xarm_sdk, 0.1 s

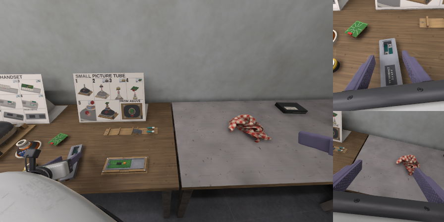R 426 -186 370, 70 46 -54, 56 -83 1, 128. L 208 559 44, 56 55 -62, 70 -72 -1, 67. Base. Head 27 39. Camera 146 39 547, 69 35 -63, 45 -89 0
right.set_servo_cartesian([425.6, -185.7, 370.0, 178.6, -57.2, 35.2])
right.set_gripper_position(850)
left.set_servo_cartesian([208.3, 558.5, 43.6, -179.5, -51.9, 43.7])
left.set_gripper_position(445)
base.move(0.0, 0.0, 0.0)
head.move(27.0, 39.0)

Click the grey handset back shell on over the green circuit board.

left.set_servo_cartesian([208.3, 558.6, 36.6, -179.5, -51.8, 43.6])
base.move(-0.2, 0.0, 0.0)
head.move(27.1, 38.9)
